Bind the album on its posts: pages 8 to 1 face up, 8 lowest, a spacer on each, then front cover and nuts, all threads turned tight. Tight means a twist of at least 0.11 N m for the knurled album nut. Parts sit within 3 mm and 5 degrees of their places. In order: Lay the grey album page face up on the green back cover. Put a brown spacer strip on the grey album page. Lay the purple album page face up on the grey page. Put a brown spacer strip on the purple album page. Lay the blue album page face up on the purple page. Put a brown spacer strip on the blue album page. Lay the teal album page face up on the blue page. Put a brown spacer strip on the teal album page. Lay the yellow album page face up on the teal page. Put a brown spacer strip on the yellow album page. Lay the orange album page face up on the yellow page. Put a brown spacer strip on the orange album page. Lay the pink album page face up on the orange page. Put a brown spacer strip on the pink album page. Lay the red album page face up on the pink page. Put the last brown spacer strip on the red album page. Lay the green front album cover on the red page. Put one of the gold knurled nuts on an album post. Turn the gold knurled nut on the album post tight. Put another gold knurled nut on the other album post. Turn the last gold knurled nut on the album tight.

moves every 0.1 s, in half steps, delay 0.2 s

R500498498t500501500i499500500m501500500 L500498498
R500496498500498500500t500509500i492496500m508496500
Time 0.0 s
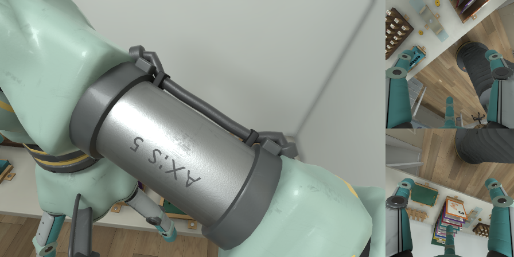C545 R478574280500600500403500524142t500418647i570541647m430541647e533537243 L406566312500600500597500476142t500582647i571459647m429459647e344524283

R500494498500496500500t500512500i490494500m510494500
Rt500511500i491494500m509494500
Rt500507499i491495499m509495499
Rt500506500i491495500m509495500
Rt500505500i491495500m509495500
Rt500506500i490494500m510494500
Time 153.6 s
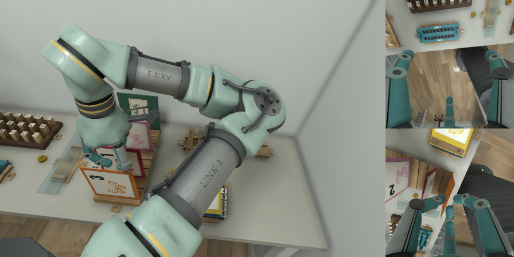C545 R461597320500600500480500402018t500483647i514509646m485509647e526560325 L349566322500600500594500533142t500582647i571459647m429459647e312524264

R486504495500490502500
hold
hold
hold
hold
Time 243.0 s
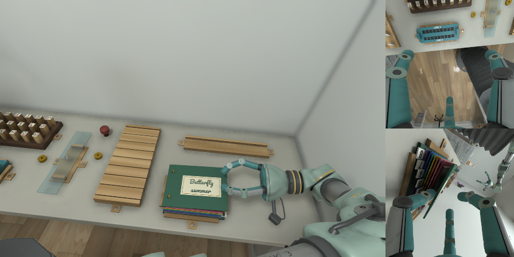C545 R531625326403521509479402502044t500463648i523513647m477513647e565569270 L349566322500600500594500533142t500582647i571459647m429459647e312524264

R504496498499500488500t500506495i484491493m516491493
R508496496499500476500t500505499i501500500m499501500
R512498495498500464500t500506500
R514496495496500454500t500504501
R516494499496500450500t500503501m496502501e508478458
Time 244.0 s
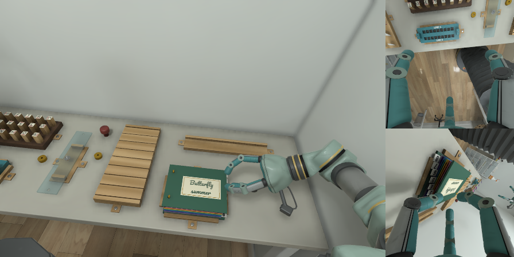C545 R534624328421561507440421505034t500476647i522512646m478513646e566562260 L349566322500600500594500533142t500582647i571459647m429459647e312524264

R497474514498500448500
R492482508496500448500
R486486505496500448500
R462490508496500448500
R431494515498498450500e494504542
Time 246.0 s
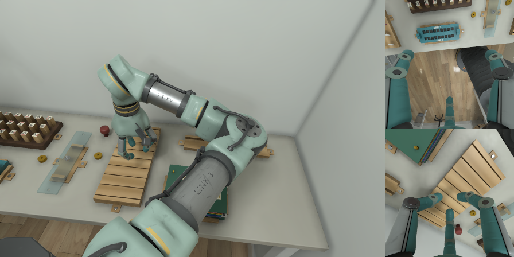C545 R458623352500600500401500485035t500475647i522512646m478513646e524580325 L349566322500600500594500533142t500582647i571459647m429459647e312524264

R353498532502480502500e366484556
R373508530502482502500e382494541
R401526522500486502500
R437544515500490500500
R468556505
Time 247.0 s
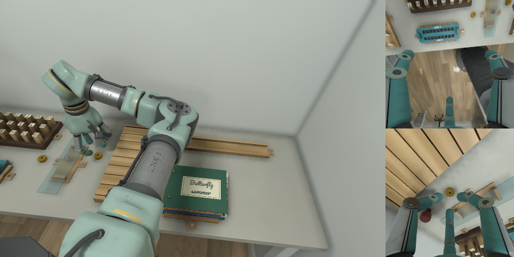C545 R430634359500600500404500472035t500475647i522512646m478513646e496585336 L349566322500600500594500533142t500582647i571459647m429459647e312524264

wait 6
R502498498
hold
hold
hold
R502508498
R502520498
R500530498
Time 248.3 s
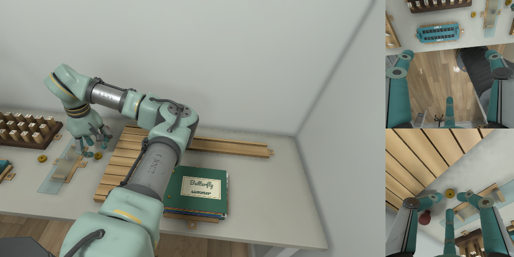C545 R430635359500600500404500472035t500475647i522512646m478513646e496586336 L349566322500600500594500533142t500582647i571459647m429459647e312524264

R500534498
R500534498
R500530498
R500524498
R500520498
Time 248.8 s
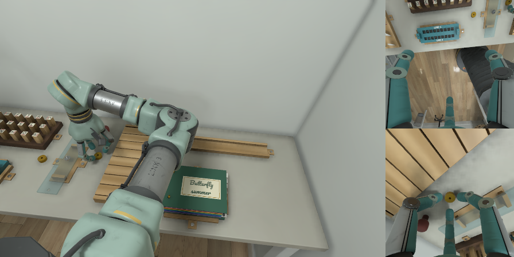C545 R430641359500600500404500472035t500475647i522512646m478513646e496590335 L349566322500600500594500533142t500582647i571459647m429459647e312524264

hold
hold
hold
R500500498500502500500t500504500i497499500m503498500
R500500498500504500500t500505500i496498500m504498500
R500500498500502500500t500505500i496498500
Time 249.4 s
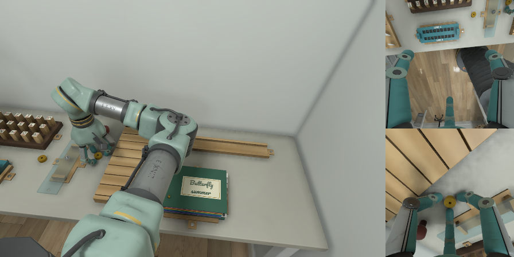C545 R430644359500600500404500472035t500475647i522512646m478513646e496591334 L349566321500600500594500533142t500582647i571459647m429459647e312524264

Rt500505500i496498500m504498500
Rt500505500i496498500m504498500
Rt500505500i496498500m504498500
Rt500501500i500500501m504498500
R500500498500498502500t500504498i496498498m504497498
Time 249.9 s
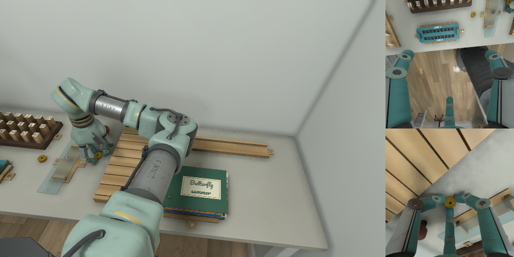C545 R430644359501600500404500473022t500482647i517510647m483510647e496591335 L349566321500600500594500533142t500582647i571459647m429459647e312524264

R500496498500496502500t500508496i490494495m510494495
R502486498t500513493i484491491m515491491
R502462498500494500500t500513494i484491491m515491491
R502436498500490500500i484491491
R500412498500486500500m515493492
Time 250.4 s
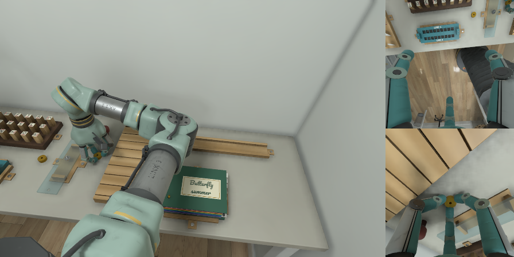C545 R430644359500600500404500471018t500484646i516509646m485508646e496591335 L349566322500600500594500533142t500582647i571459647m429459647e312524264

R504400496500484500500i484490491
R520404489500476500500t500510496i487491493m513494494
R543420484500466500500t500508496i489493494m510496495
R567448475500456500500
R583472470500452500500t500508496
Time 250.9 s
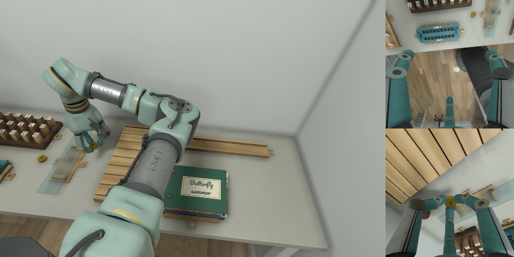C545 R432628358500600500408500461018t500484646i516509646m485508646e499579336 L349566322500600500594500533142t500582647i571459647m429459647e312524264

R593488466500448500500
R597494466500448500500
R597496466500448500500i488492493m511495494
R597496464500448498500t500509496
R597498464500448498500i487492493m512494494
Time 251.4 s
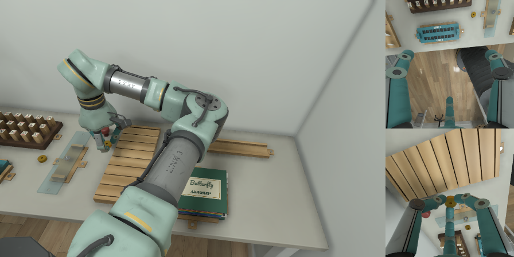C545 R450623352499600500428500431019t500484646i516509646m485509646e516575330 L349566322500600500594500533142t500582647i571459647m429459647e312524264

R597498464500448498500
R595498464500448500500
R595498466500448500500t500510496i486492493
R595498464500448500500t500510495
R597496466500448498500i486492492m513494493
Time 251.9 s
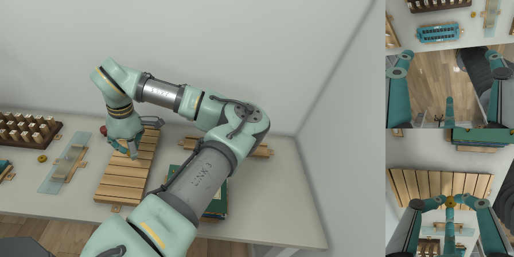C545 R468623346500600500456500410019t500484646i516509646m485509646e534572319 L349566322500600500594500533142t500582647i571459647m429459647e312524264

R597496464500448498500t500511495i485491492
R593498466500450498500
R579512471500456500500i485491491m514493493
R559524477500466500500i484490491
R535530484500478500500m515493493
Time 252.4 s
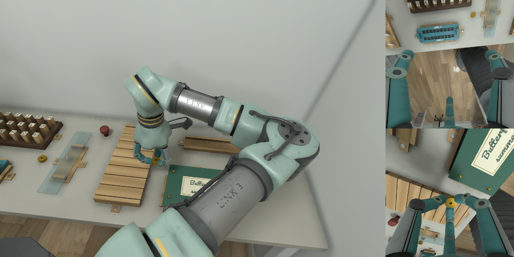C545 R485623340500600500486500401018t500484646i516509646m485509646e548569305 L349566322500600500594500533142t500582647i571459647m429459647e312524264

R518526491
hold
hold
hold
hold
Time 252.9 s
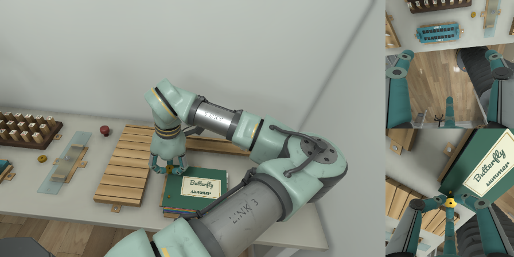C545 R491628338500600500499500400018t500484646i516509646m485509646e551570300 L349566322500600500594500533142t500582647i571459647m429459647e312524264

R498498498
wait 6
R498496496
hold
hold
hold
R502498500
R508500504
R512502505
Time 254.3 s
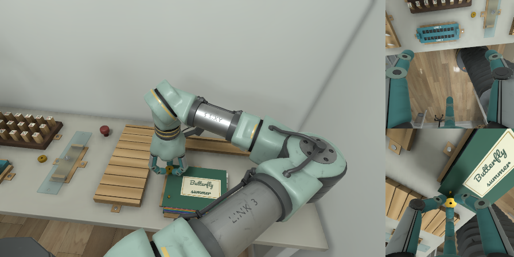C545 R491629338500600500499500400018t500484646i516509646m485509646e551570300 L349566322500600500594500533142t500582647i571459647m429459647e312524264

R514504505
R510506504
R506506502
R502506500
R500506498
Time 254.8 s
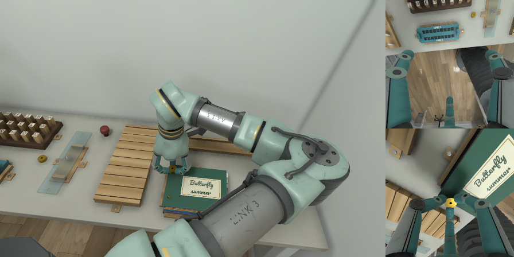C545 R494630339500600500499500400018t500484646i516509646m485509646e552570299 L349566322500600500594500533142t500582647i571459647m429459647e312524264

hold
hold
hold
R500498498
R500494498
R500488498
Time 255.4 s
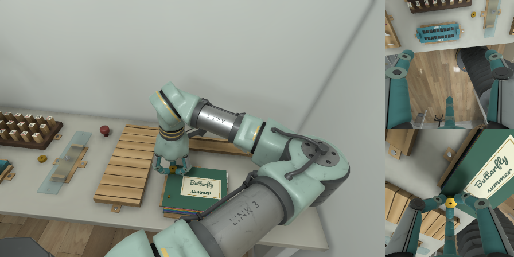C545 R494631339500600500499500400018t500484646i516509646m485509646e552571299 L349566321500600500594500533142t500582647i571459647m429459647e312524264

R498484496
R492484490
R485488487
R483492485
R485496489
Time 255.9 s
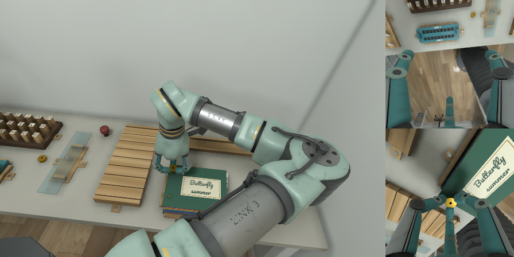C545 R493629339500600500498500400018t500484646i516509646m485509646e552570299 L349566322500600500594500533142t500582647i571459647m429459647e312524264

hold
Rt501512494i483491491m515494492
R498496496
hold
hold
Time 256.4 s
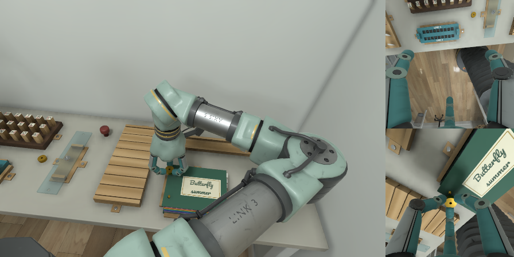C545 R491629337500600500499500400018t500484646i516509646m485509646e551570300 L349566322500600500594500533142t500582647i571459647m429459647e312524264

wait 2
R504498502
R508500504
R512504507t501511495m515493492
R514506507
R510506508
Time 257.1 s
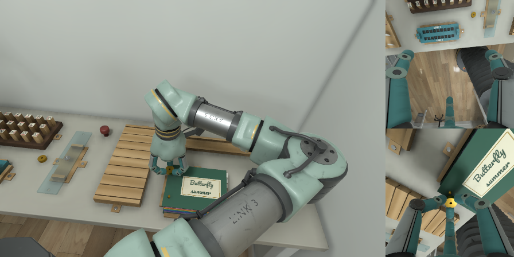C545 R492629338500600500498500400018t500484646i516509646m485509646e552570300 L349566322500600500594500533142t500582647i571459647m429459647e312524264

R506506504
R502506500
R500506498
hold
hold
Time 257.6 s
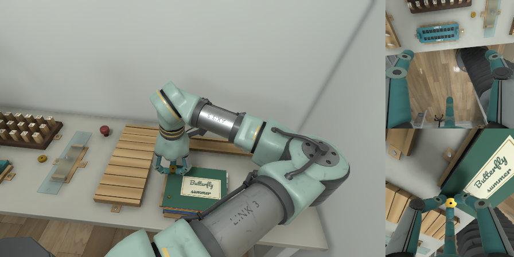C545 R494630339500600500499500400018t500484646i516509646m485509646e552571299 L349566322500600500594500533142t500582647i571459647m429459647e312524264

hold
R500500498
R500496498
R500490496
R498484496
R492484490
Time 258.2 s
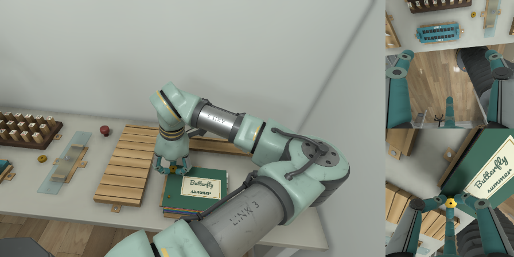C545 R494630339500600500499500400018t500484646i516509646m485509646e552571299 L349566322500600500594500533142t500582647i571459647m429459647e312524264

R485486487
R483492487
R485494489
hold
hold
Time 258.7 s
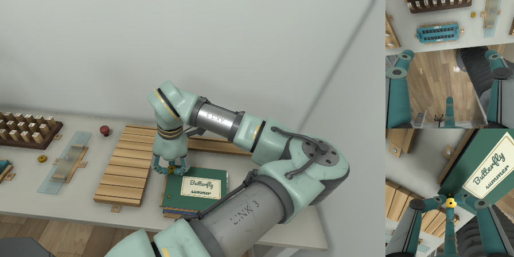C545 R492629338500600500498500400018t500484646i516509646m485509646e551570300 L349566322500600500594500533142t500582647i571459647m429459647e312524264

hold
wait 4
R502498500t501511495i483491490
R506500504
R512504507
R514504509
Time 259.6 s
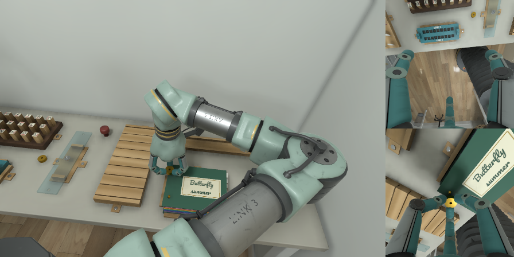C545 R492629338500600500499500400018t500484646i516509646m485509646e551570300 L349566322500600500594500533142t500582647i571459647m429459647e312524264

R512506507t501511495m514494492
R506506504
R502506500
R500506498t501510495
hold
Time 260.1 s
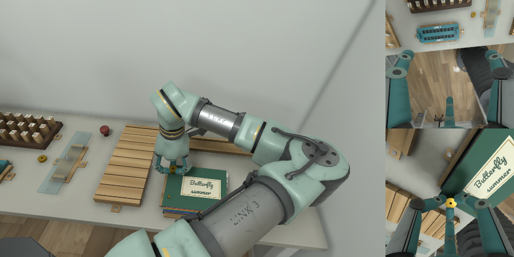C545 R494630339500600500499500400018t500484646i516509646m485509646e552571299 L349566322500600500594500533142t500582647i571459647m429459647e312524264

hold
hold
R500498498
R500494498
R498488496
R498484496
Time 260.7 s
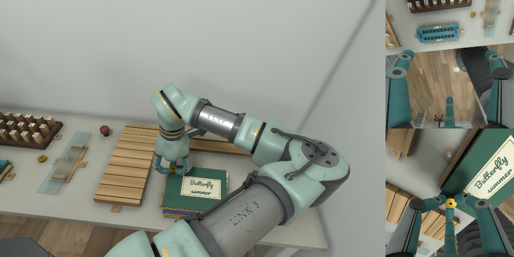C545 R494631339500600500499500400018t500484646i515509646m485509645e552571299 L349566322500600500594500533142t500582647i571459647m429459647e312524264

R492484490
R485486487
R483492487
R485494489
hold
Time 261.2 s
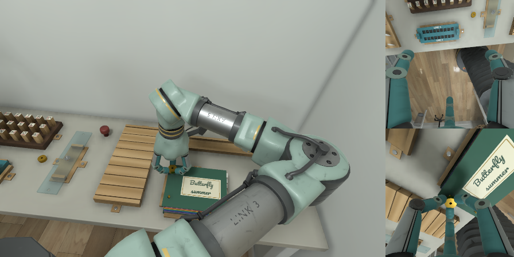C545 R493629338500600500499500400018t500484646i515509646m485509645e552570300 L349566322500600500594500533142t500582647i571459647m429459647e312524264

hold
hold
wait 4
R502498500
R508500504
R512504507
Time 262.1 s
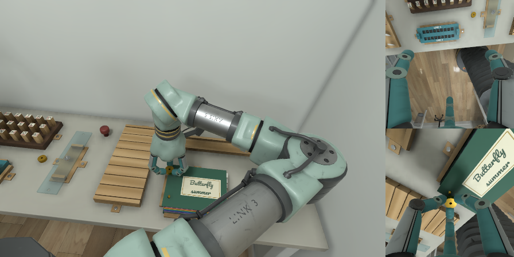C545 R491629337500600500499500400018t500484646i515509646m485509645e551571300 L349566322500600500594500533142t500582647i571459647m429459647e312524264

R514506509
R512506507
R506506504
R502506500
R500506498
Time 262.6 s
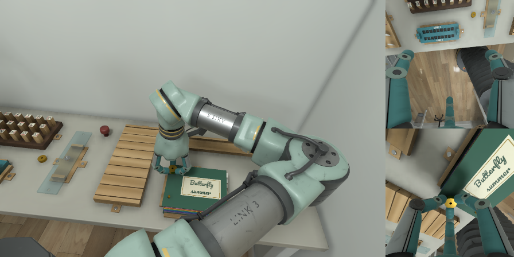C545 R494630339500600500499500400018t500484646i515509646m485509645e552571299 L349566322500600500594500533142t500582647i571459647m429459647e312524264

hold
hold
hold
hold
Rt501511495m514495493
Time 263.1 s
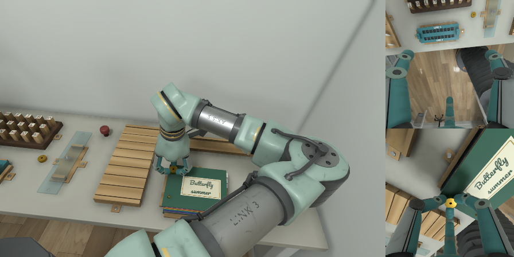C545 R494631339500600500498500400018t500484646i515509646m485509645e552571299 L349566322500600500594500533142t500582647i571459647m429459647e312524264

Rt501511495
Rt501511495i484490490
R498500494t501511495
R500500494500502500500t501511495m514495494
R500502494500522500500t501511495
R500500494500546500500
R500500494500580500500
R500500494498608500500
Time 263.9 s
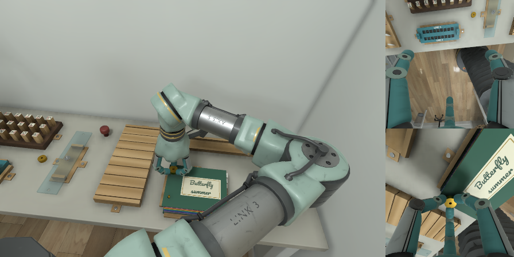C545 R494631339500600501486501401018t500484646i516507645m486510645e552571299 L349566322500600500594500533142t500582647i571459647m429459647e312524264

R500500494498628500500t501511495i482493491m513493494
R498500494498638502500t501511495i481494491
R498500494500640500500t501511495m512492493
R498500494500640500500t501512495m512492493
R498500494500640500500t501512495m512492493
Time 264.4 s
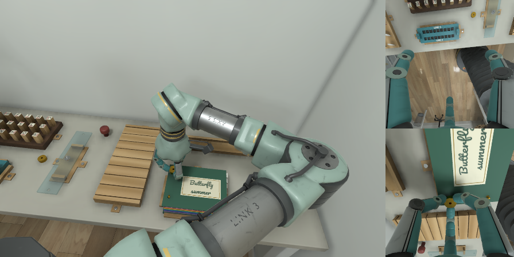C545 R494631339500600501422500437018t500483646i516507645m486510646e552572298 L349566322500600500594500533142t500582647i571459647m429459647e312524264

R496500496498640502500t501512494i482494491e496502506
R496500496498642502500t502512494
R498500496498634502500t502512494i481494490
R498500496500600500500t502512495i482494491
Rt502512495m514492493
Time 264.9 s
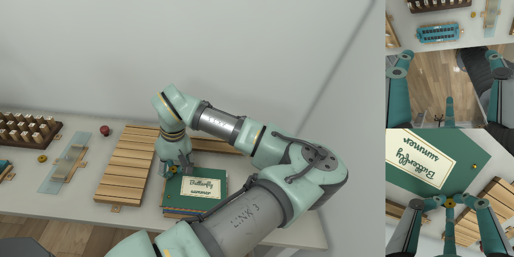C545 R494632339500600500403500525018t500484646i515508645m485509646e552573299 L349566322500600500594500533142t500582647i571459647m429459647e312524264

R498500498500526500500t501511495i483493492
Rt501511495i483493491
Rt501511495i483492491
Rt501511494i483492490
Rt501509496i487493493m511495495
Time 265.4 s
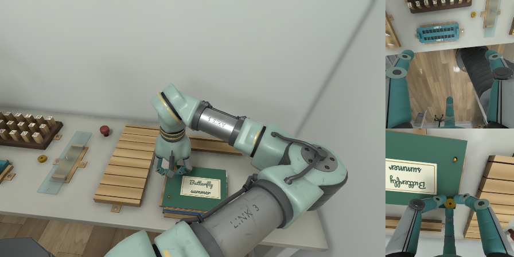C545 R494631339500600500413500549018t500484646i514509645m484508646e552573299 L349566322500600500594500533142t500582647i571459647m429459647e312524264

R498500498500496500500t500503499i495498498m504498499
R498498498500492500500t500499500i501500500m499500500
R498496498500478500500t500498500i502501500m498501500
R498494498500460500500t500497500i503502500m497502500
R500494498500426500500t500496500i503502500m497503500
R500494498500392500500t500495500i503502500m497503500
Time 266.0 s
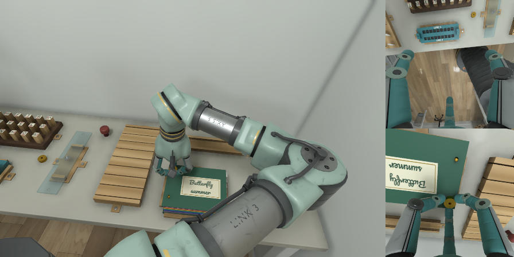C545 R494631339500600500409500540024t500481647i517510646m481509646e552573299 L349566322500600500594500533142t500582647i571459647m429459647e312524264

R500496496502366498500i503501501
R500496498502354500500i502501501m499501500
R500496498502348500500
R500496498500348500500
R498496498500346498500i501500500
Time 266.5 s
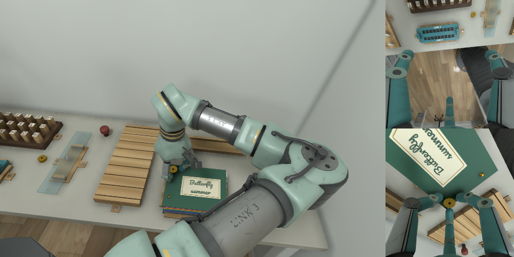C545 R494631339500600500408500460032t500476647i520512647m479512646e552572298 L349566322500600500594500533142t500582647i571459647m429459647e312524264

R498496498500346498500
R498498498502346498500
R500498498500348500500
R500498496500348500500e500490504
R500496496500348500500
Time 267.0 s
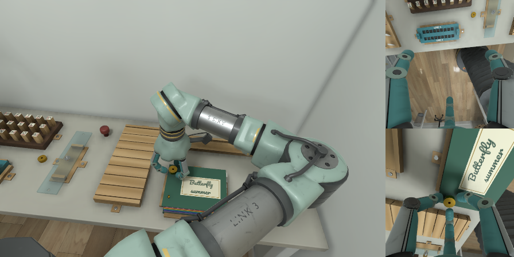C545 R494631339500600500497500400033t500476647i521512647m479512646e552572299 L349566322500600500594500533142t500582647i571459647m429459647e312524264

R498496496500346500500
R498496498502346500500
R498498498502346500500
R500496498502348500500
R500498498500348498500
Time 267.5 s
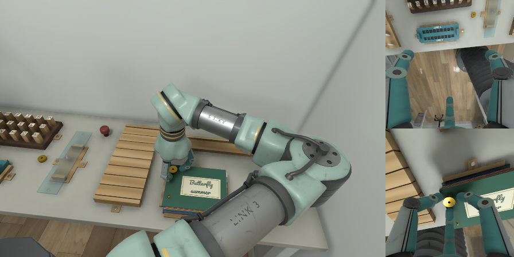C545 R494631339500600500578500437033t500476647i521512647m479512646e552570299 L349566322500600500594500533142t500582647i571459647m429459647e312524264

R500496498500348498500
R498496498500346498500
R498496498500346500500
R498498496500346500500
R500498496500348500500e498492504
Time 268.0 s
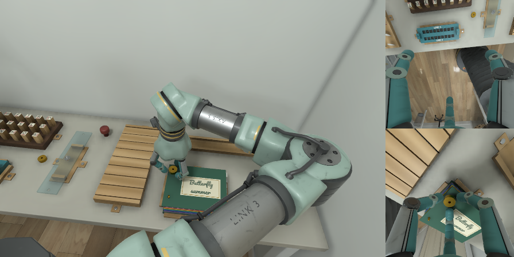C545 R494631339500600500594500534033t500476647i521512647m479512646e552570299 L349566322500600500594500533142t500582647i571459647m429459647e312524264

R500496498500348500500
R500496498500354500500
R498498498500392500500
R498498498500436500500
hold
